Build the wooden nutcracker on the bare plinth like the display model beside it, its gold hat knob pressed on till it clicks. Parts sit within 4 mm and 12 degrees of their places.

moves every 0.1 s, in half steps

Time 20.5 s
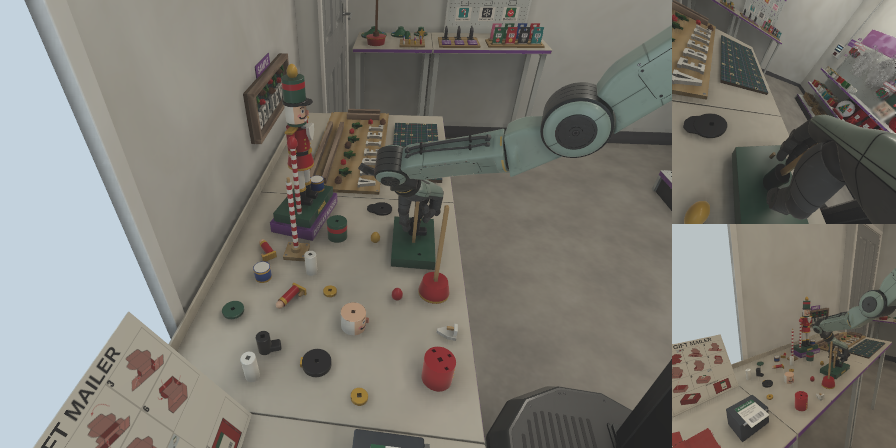C537 R548667470500600504577497564043t519525649i531587650m509587650r487549578e597574412

Rr500499503
R500498500
R500486500r500500501
R500470500
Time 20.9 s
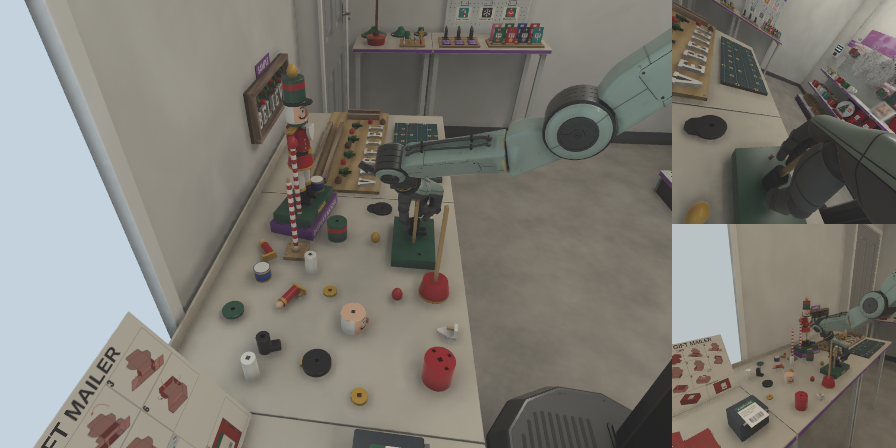C537 R547665471500600504577497564043t519525649i531587650m509587650r486548580e597575411

R500456500
R502450499
R502446499
R502446499
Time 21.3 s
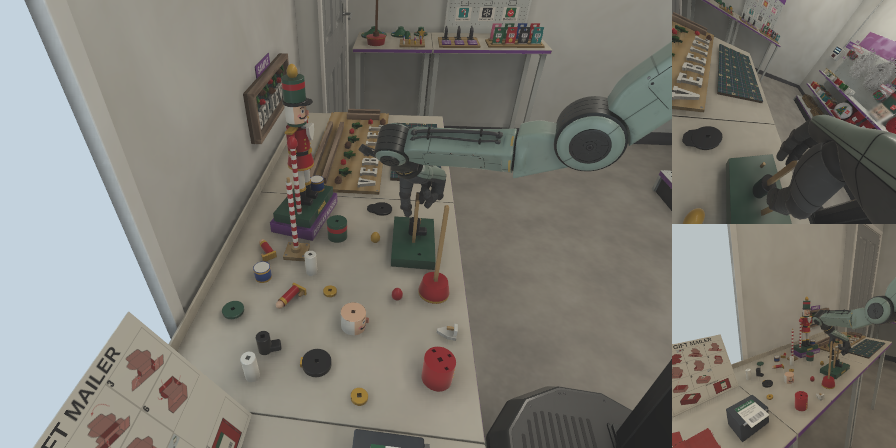C537 R548654470500600505577497564043t519525649i531587650m509587650r487548580e602579409

R500444500
R500448500
R499456498
R498468496500496500500
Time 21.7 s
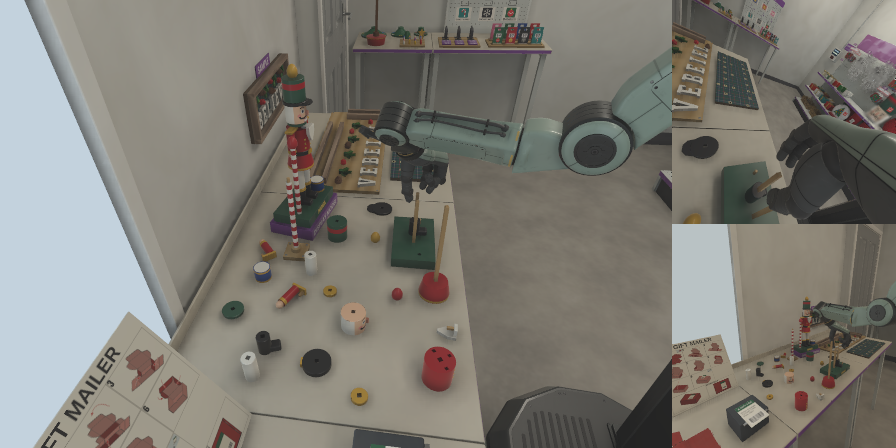C537 R547643470500600504576497564043t519525649i531587650m509587650r487548580e604581408

R489476488500486500500
R478478476500478500500
R465474462501472502500
R460472451501468502500
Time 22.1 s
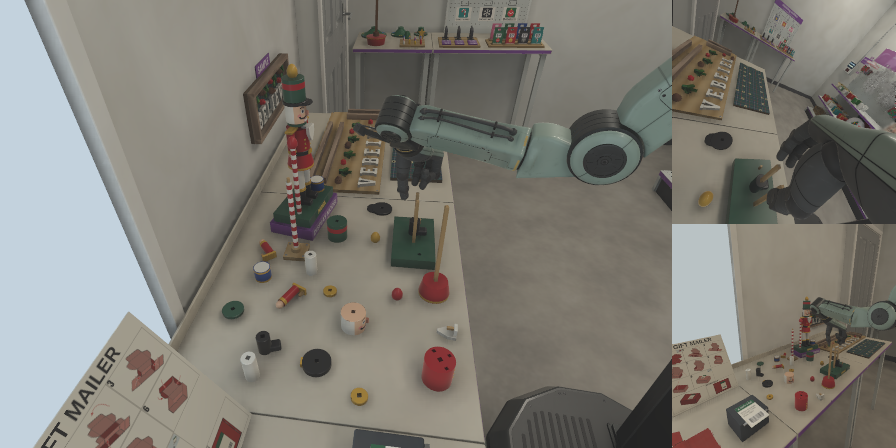C537 R541637464498600505564498577043t519525649i531587650m509587650r487548580e606583404

R460480447501466502500
R460488447501464502500
R463496449499464503500
R466502450499466503500
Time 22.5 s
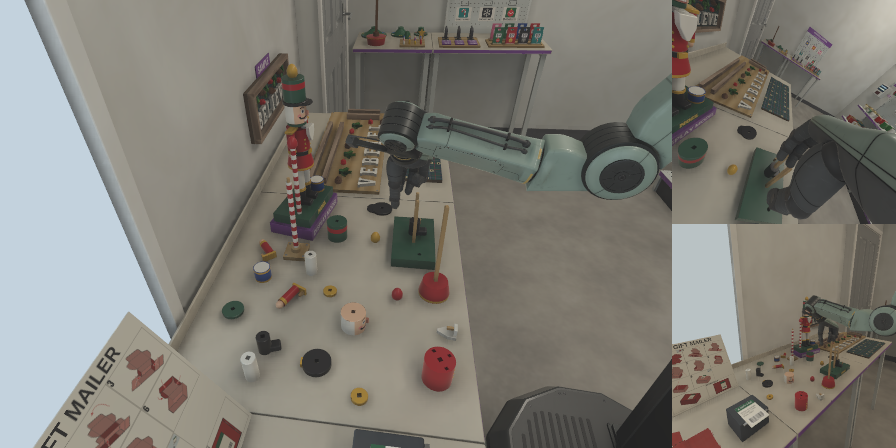C537 R533635453496600504540498591043t519525649i531587650m509587650r487548580e609585398

R468504454500468504500
R473508460499472503500
R482508471501480502500
R488504482501488502500
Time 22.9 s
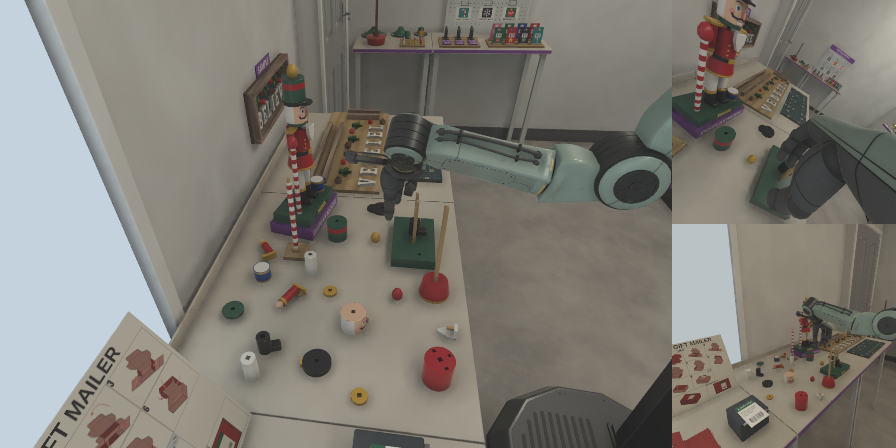C537 R527637445494600504523497597043t519525649i531587650m509587650r487548580e612587394

R495502491498494501500
hold
hold
B503500500
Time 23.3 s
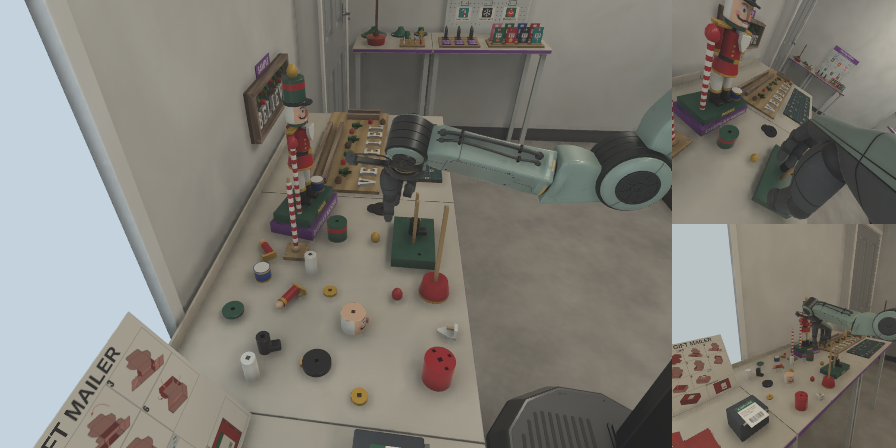C537 R527637444494600503521498598043t519525649i531587650m509587650r487548580e612588393

B514500500
B528500500
B539500500
B546500501
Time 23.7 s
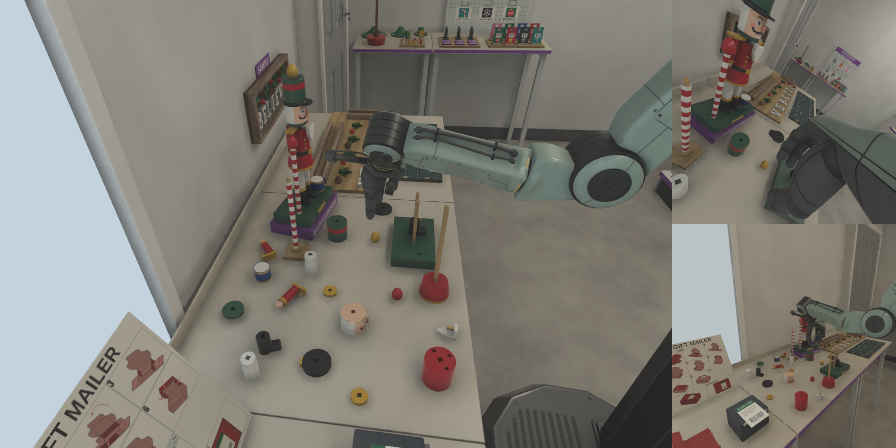C537 R514637447493600503521498598043t519525649i531587650m509587650r487548580e602588395

B549500501
B547500501
B540500500
B529500500
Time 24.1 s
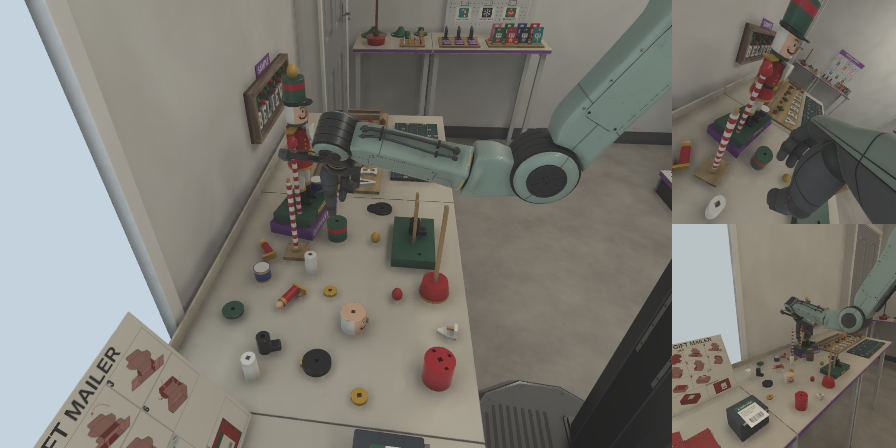C537 R494637451494600503521498598043t519525649i531587650m509587650r487548580e582588400

B515500500
hold
hold
hold
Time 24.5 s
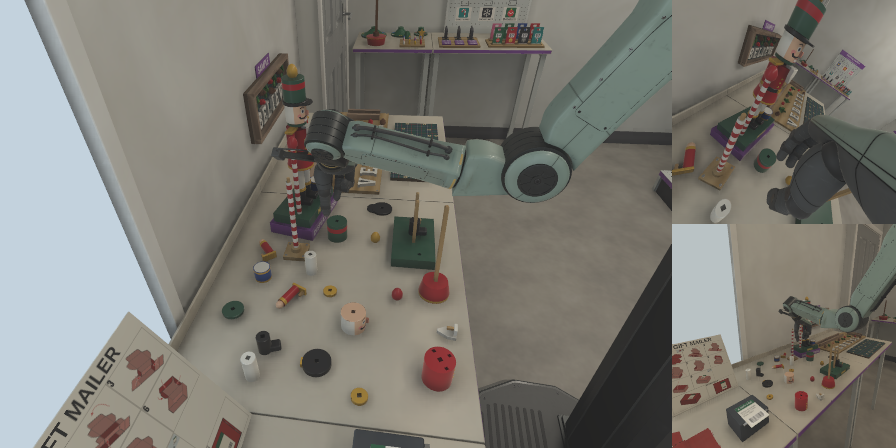C537 R493636451493600503521498598043t519525649i531587650m509587650r487548580e578588400

hold
hold
hold
hold
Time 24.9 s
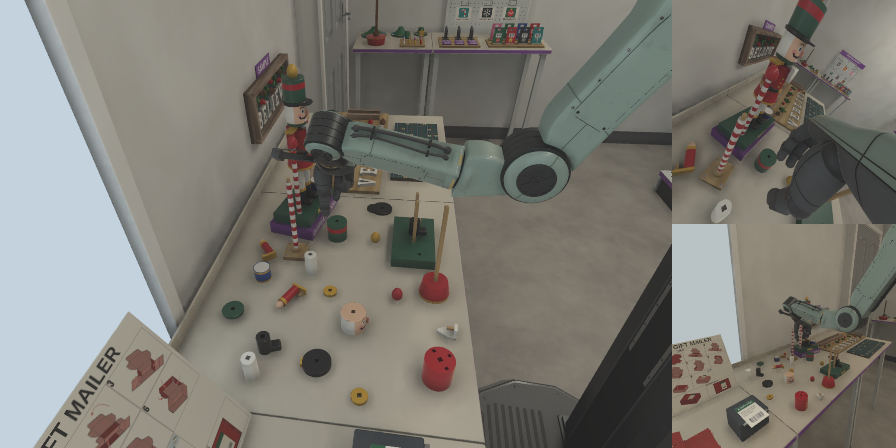C537 R492637451494600503521498598043t519525649i531587650m509587650r487548580e578588400

hold
R498500492500494500500
R488506482500488500500
R481512469500482500500
